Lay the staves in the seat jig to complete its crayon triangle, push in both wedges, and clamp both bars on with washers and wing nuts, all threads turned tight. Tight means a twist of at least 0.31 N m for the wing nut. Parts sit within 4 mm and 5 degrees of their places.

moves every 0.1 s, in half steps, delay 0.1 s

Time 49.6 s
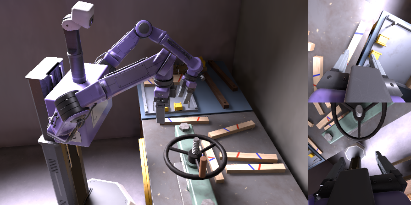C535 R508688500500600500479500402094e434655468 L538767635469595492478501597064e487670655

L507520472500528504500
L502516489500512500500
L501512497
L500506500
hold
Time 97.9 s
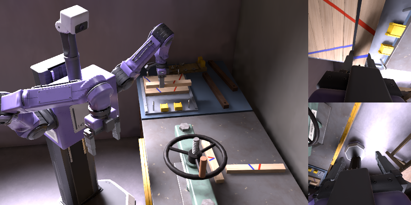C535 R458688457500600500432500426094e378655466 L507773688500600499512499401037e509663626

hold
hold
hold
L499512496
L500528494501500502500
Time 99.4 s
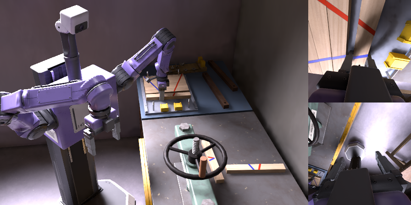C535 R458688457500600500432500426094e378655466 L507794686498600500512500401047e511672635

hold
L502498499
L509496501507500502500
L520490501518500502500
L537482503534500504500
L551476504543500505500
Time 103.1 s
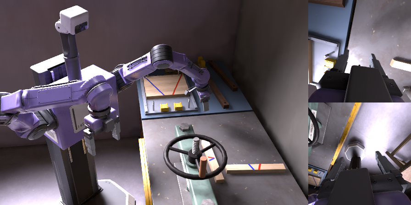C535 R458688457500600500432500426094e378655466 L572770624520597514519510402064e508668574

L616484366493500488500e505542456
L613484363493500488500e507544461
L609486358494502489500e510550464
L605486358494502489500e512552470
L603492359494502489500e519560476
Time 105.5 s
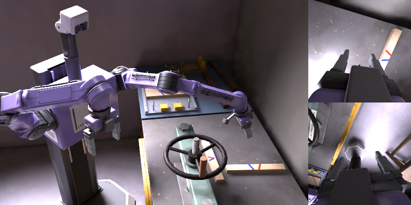C535 R458688457500600500432500426094e378655466 L613770571533594507519501402064e515693564

L499498496 B500500462
R497500497 B500500448
R494500496 L497496493 B500500446
R495500498 B500500457
B500500476
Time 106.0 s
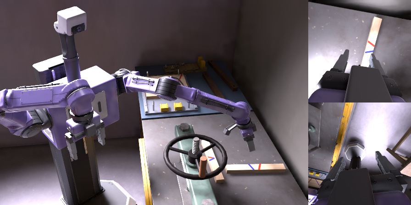C535 R443688451500600500423500436094e364655471 L611770543534594503506501400064e513693550

L504502505
R506498504 L505502507
R505500502
hold
hold
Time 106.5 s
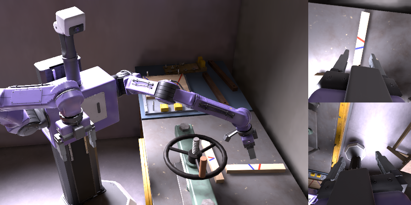C535 R438688450500600500421500439094e360655472 L611770535534594502502501400064e513693545

hold
hold
hold
Le508484514
Le512472525
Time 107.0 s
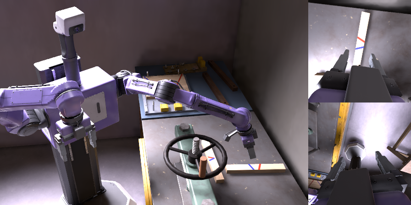C535 R438688450500600500421500439094e360655472 L610770535534594502502501400064e513692545

Le518464536
Le521466539
Le523468543
Le523472543
Le523476545
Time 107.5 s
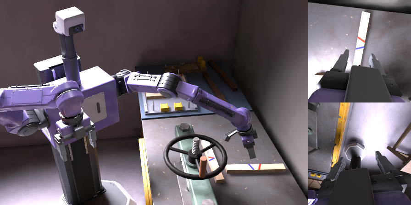C535 R438688450500600500421500439094e360655472 L610770536534594502502501400064e517686553

Le520482542
hold
hold
hold
hold
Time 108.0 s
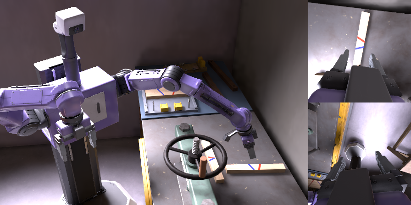C535 R438688450500600500421500439094e360655472 L610770535534594502502501400064e519683558

hold
hold
L500514500
L500530500
L499560498
L499586498498500501500
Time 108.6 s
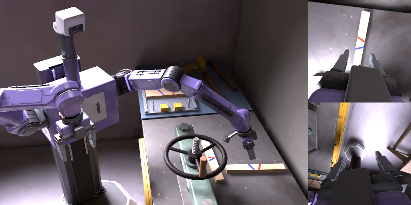C535 R438688450500600500421500439094e360655472 L610774535534594502502501400064e520686558

L499606498
L500610500
L500596500
L500576500
L500550500
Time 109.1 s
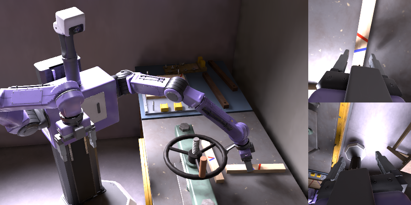C535 R438688450500600500421500439094e360655472 L611793535534594501502500400064e523697557

L500530500
hold
hold
hold
L500500500499500498460
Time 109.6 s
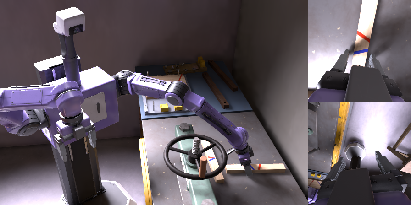C535 R438688450500600500421500439094e360655472 L611798535534594501502500400064e524702557

L500500500500500500460
L500500500500500500460
L500500500500500500490
L498500501500500500490
L498500501500500500490
hold
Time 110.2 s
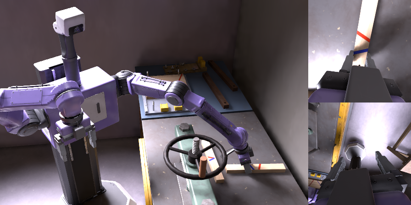C535 R438688450500600500421500439094e360655472 L610798535534594501502500400037e524702557

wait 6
L499502498
hold
hold
hold
L500498500
L500492500
L499476503
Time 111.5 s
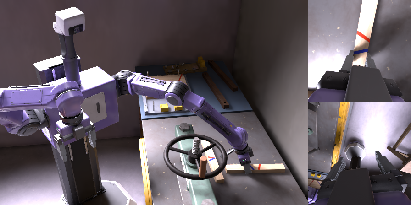C535 R438688450500600500421500439094e360655472 L610798535534594501502500400037e524702557

L495458508
L481436524
L466422545
L447416575500498500500
L431418601
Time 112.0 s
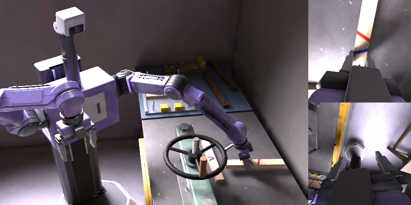C535 R438688449500600500421500439094e360655472 L607788539534594501502500400037e521687559

L418422618500496500500
L411426627
L407430633
L405434634501496502500
L404440637
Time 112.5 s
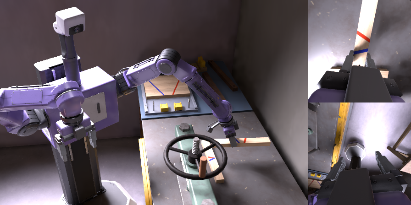C535 R438688450500600500421500439094e360655472 L593774560535594501504499400037e513665569

L404444637
L403450639
L403454639502496499500
L404460637
L405466634e424458560
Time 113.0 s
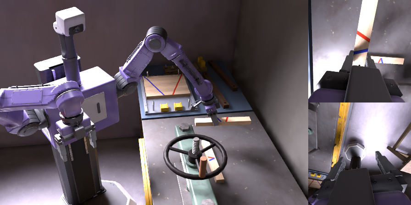C535 R438688450500600500421500439094e360655472 L572762590535594501506499400037e496646591

L405474634501496502500e433468525
L405480638e443476496
L404486641e458484484
L402490644502496499500e472490489
L402496644e487496500
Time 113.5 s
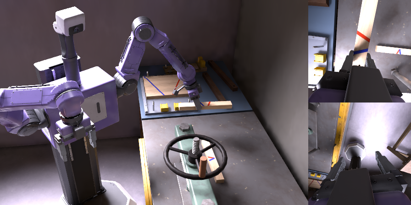C535 R438688450500600500421500439094e360655472 L553758617534594502507499400037e485641594

L401500646502496499500e503502514
L401508646e517508528
L401514646502496499500e533514541
L403520645502496499500e546522553
L403524645e558530564
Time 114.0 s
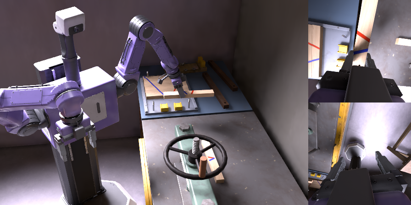C535 R438688450500600500421500439094e360655472 L533760645534594502509499400037e488643601

L404530641503496501500e568542573
L406536636e575556579
L418542618e572564578
L436544597e565566570
L456538566504498499500e549556552
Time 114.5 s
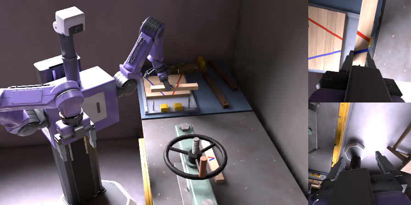C535 R438688450500600500421500439094e360655472 L515767671534594502511498401037e501653617

L474530540e535540536
L487520518e524526519
L494512507e519518506
L499506503500500500500
hold
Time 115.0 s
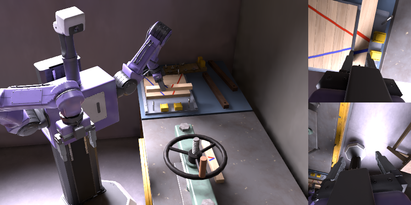C535 R438688450500600500421500439094e360655472 L511772678534594504512500401037e507659621

hold
L500498500
hold
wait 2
L499512498e513512501
L501530497e526528507
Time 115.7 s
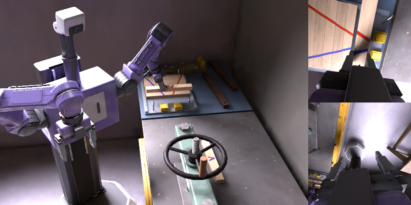C535 R438688450500600500421500439094e360655472 L511773678534594504512499401037e507659621

L502558495e542552516
L504578492501500497500e550568524
L502584495e548574525
L500576496e541570523
L499560498e530556517
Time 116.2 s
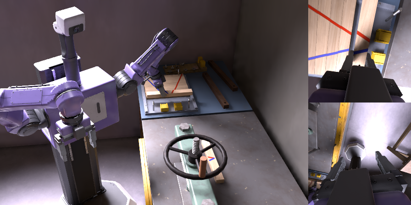C535 R438688450500600500421500439094e360655472 L511785677535594504512500401037e516672625

L497544499e522546513
L497530499e515532507
L497518499500500500510e511522502
L500510500500500500508e508512499
hold
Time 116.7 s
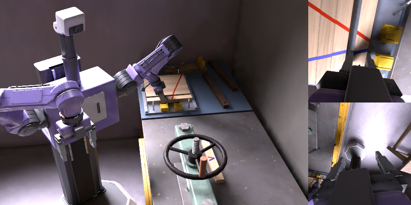C535 R438688450500600500421500439094e360655472 L511793677535594504512500401046e520679627

hold
L502500499502500499500
L511496500509500501500e509496479
L523490500518500504500e515492460
L544480503532500505500e518480435
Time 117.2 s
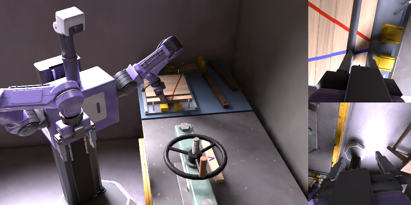C535 R438688450500600500421500439094e360655472 L512794677535594506512502401045e521679624

L557474504541500506500
L554476507541500506500
L539482513532500505500
L519490523
L508494531509500501500
